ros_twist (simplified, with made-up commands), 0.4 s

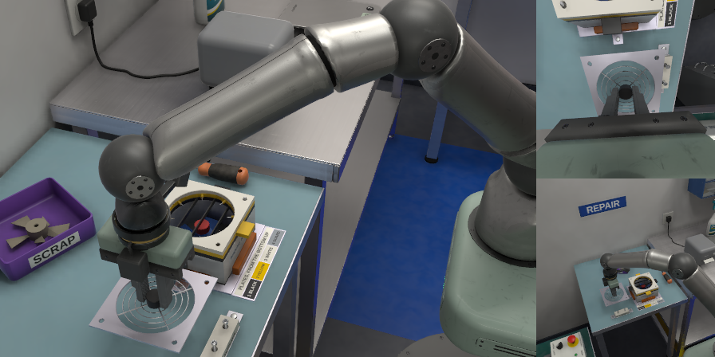R 521 398 888, 0 0 -100, -100 0 0, 23. Base. Camera 191 894 1586, 24 -72 -65, -95 -32 0

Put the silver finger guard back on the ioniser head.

twist: {linear: {x: 0.009, y: -0.183, z: 0.056}, angular: {x: 0.00, y: 0.01, z: -0.04}}
gripper: {position: 0.000}
cmd_vel: {linear: {x: 0.000, y: 0.000}, angular: {z: 0.000}}
